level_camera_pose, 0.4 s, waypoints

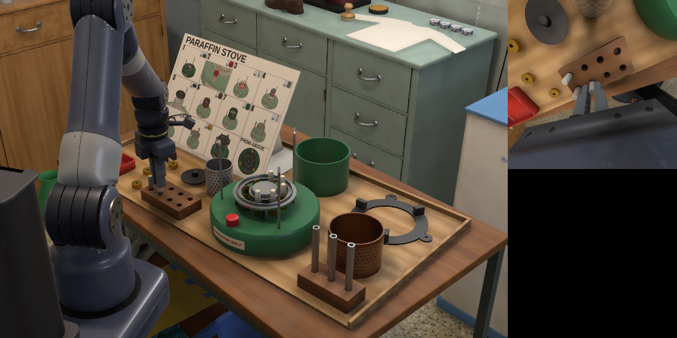R -240 870 1421, 1 100 0, 60 0 -80, 10. Base. Camera 946, -1 51 86, 100 2 0
R440718605501600500560500420010 B500500500

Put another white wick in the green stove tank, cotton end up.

R444704606501600500558500419000
